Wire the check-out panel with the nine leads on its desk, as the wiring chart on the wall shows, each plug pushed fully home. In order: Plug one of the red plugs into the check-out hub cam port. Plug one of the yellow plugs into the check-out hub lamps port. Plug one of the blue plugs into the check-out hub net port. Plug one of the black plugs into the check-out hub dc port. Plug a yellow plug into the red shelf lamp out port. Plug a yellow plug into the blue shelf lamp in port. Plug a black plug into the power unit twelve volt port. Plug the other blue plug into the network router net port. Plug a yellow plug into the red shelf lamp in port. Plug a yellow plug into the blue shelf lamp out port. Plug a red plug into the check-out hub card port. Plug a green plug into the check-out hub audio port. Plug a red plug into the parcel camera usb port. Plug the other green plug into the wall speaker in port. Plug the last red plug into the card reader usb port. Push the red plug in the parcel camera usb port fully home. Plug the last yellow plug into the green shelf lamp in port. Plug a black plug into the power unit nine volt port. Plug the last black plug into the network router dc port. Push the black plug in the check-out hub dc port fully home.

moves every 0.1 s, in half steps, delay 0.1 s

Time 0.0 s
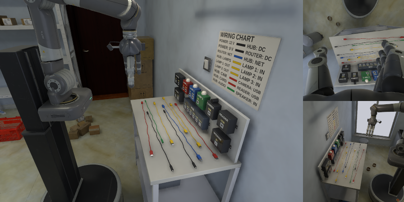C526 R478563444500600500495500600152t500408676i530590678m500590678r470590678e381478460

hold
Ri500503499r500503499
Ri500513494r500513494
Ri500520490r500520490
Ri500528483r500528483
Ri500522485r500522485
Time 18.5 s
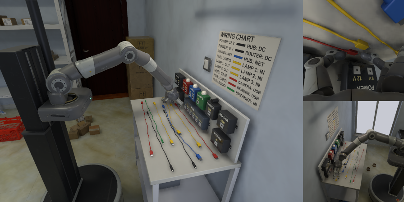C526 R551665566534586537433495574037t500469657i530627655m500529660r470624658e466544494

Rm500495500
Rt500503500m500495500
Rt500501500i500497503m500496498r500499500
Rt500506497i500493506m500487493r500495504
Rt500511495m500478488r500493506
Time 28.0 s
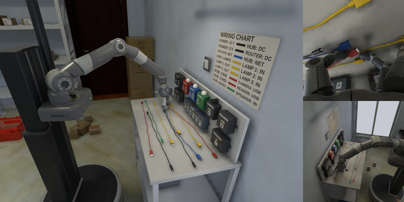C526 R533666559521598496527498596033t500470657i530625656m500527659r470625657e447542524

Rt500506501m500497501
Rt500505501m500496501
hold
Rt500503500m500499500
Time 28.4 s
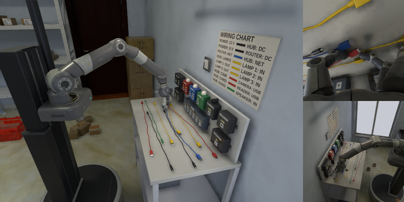C526 R533666559521598496527498596029t500474658i530625656m500526660r470625657e447542524

Rm500501500
Rt500503500
hold
Rt500503501
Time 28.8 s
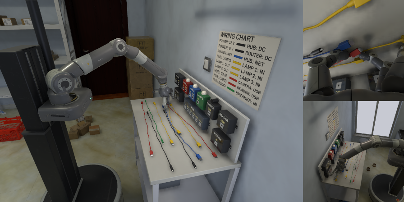C526 R533666559521598496527498596026t500476657i530625656m500526659r470625657e447542524

hold
Rm500501501
Rt500502500
Rt500502500
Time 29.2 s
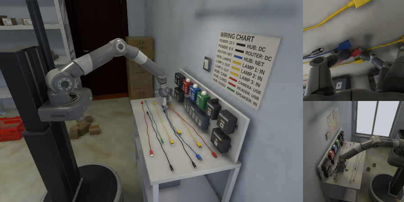C526 R533666559521598496527498596024t500479658i530625656m500526659r470625657e447542524

hold
hold
Rt500497500
Rt500503498i500496504m500491497r500496503
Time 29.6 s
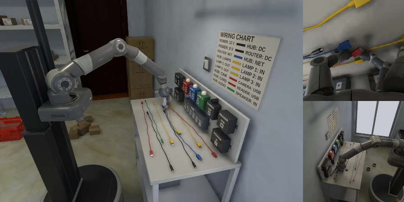C526 R533666559521598496527498596023t500480657i530625656m500526659r470625657e447542524

Rt500508495i500494505m500482492r500493506
Rt500513493i500493506m500477489r500493506
Rt500512494i500493506m500482491r500492506
R500494498t500511496i500492506m500487495r500492506
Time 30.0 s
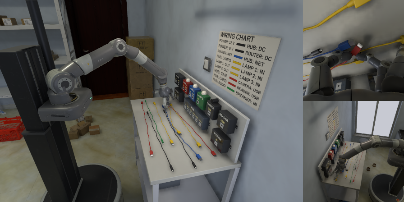C526 R533666559521598497527497596007t500484655i530623658m500515654r470619661e447542523

R498484498t500509497i500492506m500489497r500492506
R498474498t500510496i500492506m500488496r500492505
R498466500t500512494i500492505m500485493r500492505
R498456500t500513493i500492505m500484492r500492505e486476502
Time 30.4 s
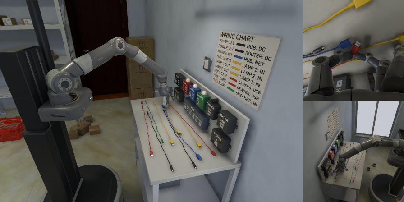C526 R533663559521598497527498596005t500486656i530615664m500514656r470610668e446540523

R498452498t500514493i500492505m500482491r500492504e484472500
R498458498t500514492i500492505m500481490r500494503
R498470500t500514491i500492504m500480489r500495502
R500486500t500515491i500492504r500495502
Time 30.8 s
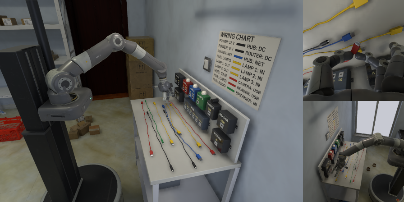C526 R532653559521598496527498596004t500487658i530606670m500514658r470600674e443534523

Ri500493504
hold
Rt500515490i500496502m500479488
hold
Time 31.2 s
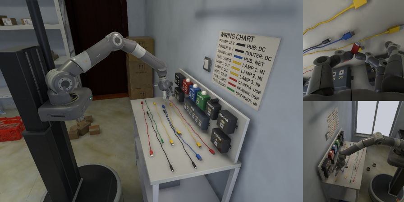C526 R532651559521598496527498596003t500488658i530597675m500514658r470596676e443533522

R500498496500498500500
R497498490500494500500t500511493i500498501m500485492r500498501
R494500481500488500500t500508496i500496502m500490496r500495502
R490500471500480500500t500506497i500497502m500493498r500497502
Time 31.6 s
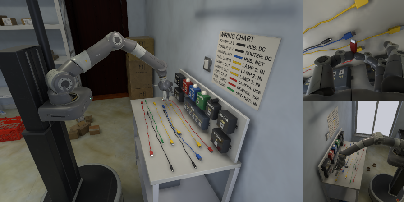C526 R532651558521598497525498597000t500490657i530595676m500511657r470595676e443532522

R489500461500474500500t500507496i500499500m500491496r500499501
R488500453500470500500t500509494i500501499m500488494r500502499
R488500449500466502500t500511493i500502499m500486492
R486498447500466502500t500512492m500484491
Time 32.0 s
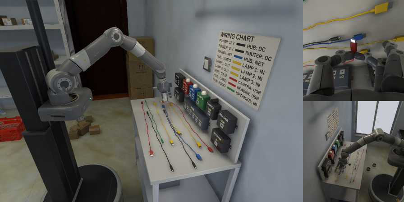C526 R530652550522598500506498600000t500490658i530592677m500511658r470593677e444525515

R486500447500466500500t500513491m500481489
R484500450500466500500t500515490m500479487
R486500449500466502500
R488500447500466502500
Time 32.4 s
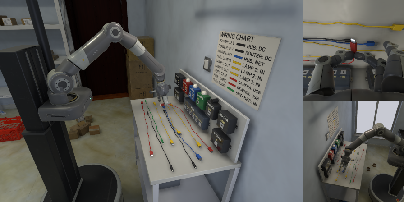C526 R527652539521598506480498598000t500491658i530594676m500512659r470594676e446518503

R486500447500466502500m500478486
R486498449500466500500
R486500449500466500500
R486500447502466500500
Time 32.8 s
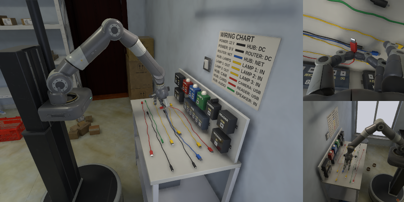C526 R523651528518598511454499589000t500491658i530594676m500512659r470594676e449513490

R486500447500466502500
R488500447500466502500
R486502449500466500500
R486506449500466500500e507498445
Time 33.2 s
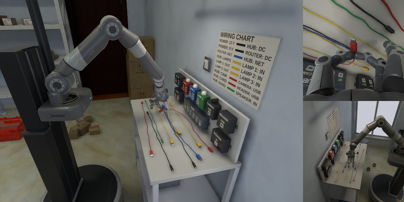C526 R520651516514598515432498574000t500491659i530594676m500512659r470594676e451511475

R486512449500466502500e509506444
R488520447500466502500e513512442
R488524447500466500500e513514442
R486524451502468500500e514516446
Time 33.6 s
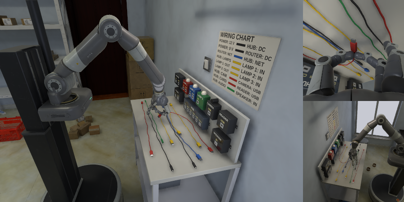C526 R517654505510598518415498553000t500491659i530594676m500512659r470594676e453511463

R489530461502474502500e515520458
R495538478500484502500e519526477
R497542490e519526492
R498534496
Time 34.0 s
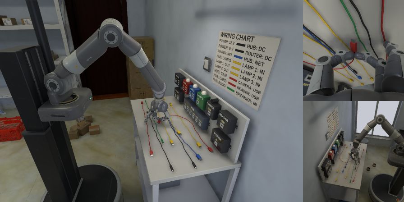C526 R515661497505598521407498535000t500491659i530595676m500512659r470594676e457516454

R494532497
R494528499
hold
hold
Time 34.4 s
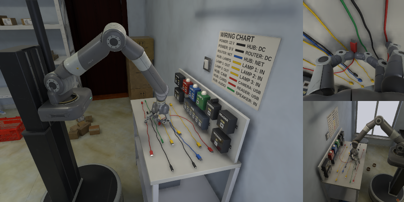C526 R515663496500598521407493536000t500491659i530598674m500512659r470594676e459520453

hold
R492520499498498486500t500513490i500499501m500480487r500503499
Rt500504495i500505498m500490494r500513494
Rt500491499i500513493m500504499r500521488
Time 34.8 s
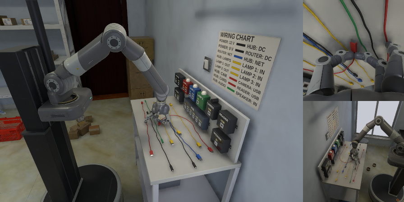C526 R515663497500598522407492535000t500491658i530598674m500512659r470595676e459520452

Rt500485501i500517490m500510501r500525484
Rt500485502i500515490m500512502r500516489
Rt500490500i500511492m500508502r500511491
Rt500492500i500511491m500503501r500504496
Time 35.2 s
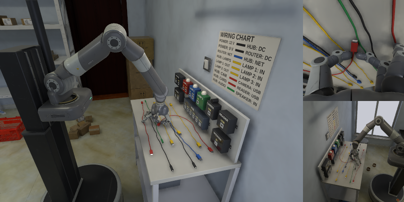C526 R514665496502598521406494534015t500481658i530617663m500519659r470621661e459520453

Ri500511490
R502498500t500495501i500507494r500503497
R502486500t500495502i500499500r500503497
R500472500t500497502i500496504
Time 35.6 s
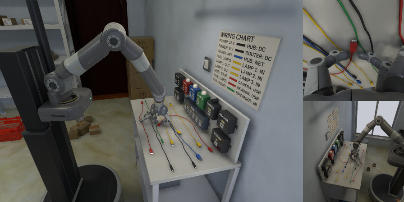C526 R514665496505598521406498534023t500475656i530629653m500522660r470621660e459519453

R498460500t500501501
R500454500t500503500r500503497
R502452500
R500458500r500503497
